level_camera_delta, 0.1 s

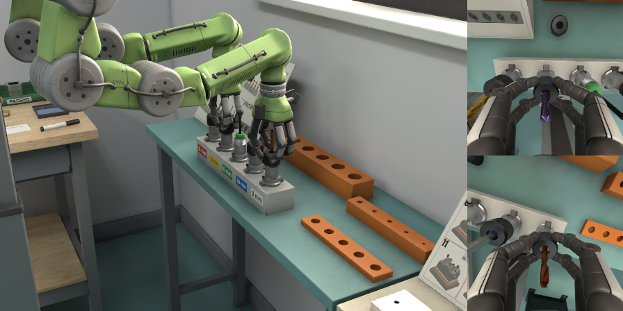R 86 518 1223, 0 100 0, 71 0 -70, 17, tips 20 -15 145, 18 18 146, -18 16 146, -18 -17 146. L -26 518 1445, 0 100 0, 44 0 -90, 20, tips 19 19 146, 18 -17 146, -18 -15 145, -18 18 145. Base. Camera 655, 0 39 92, 100 1 0

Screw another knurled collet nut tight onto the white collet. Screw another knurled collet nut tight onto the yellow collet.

R499497500500500500485t498521489i500467482m500469483r500532482 L500499500500500500485t499485494i500524490m500520491r500478490 B500500500
